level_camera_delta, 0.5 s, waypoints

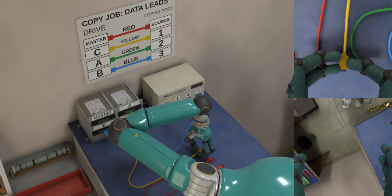R 517 966 1210, 0 100 0, -100 0 -4, 126, tips 0 -75 146, 12 74 147, -12 74 147. L 156 1274 1238, 0 100 0, -66 0 75, 8, tips 0 14 129, 12 -11 131, -12 -11 130. Base. Camera 1290, -2 63 78, 100 4 0

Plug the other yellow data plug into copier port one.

R500500500 L485466589503437500492t500490494i500509495m500507496 B500500500
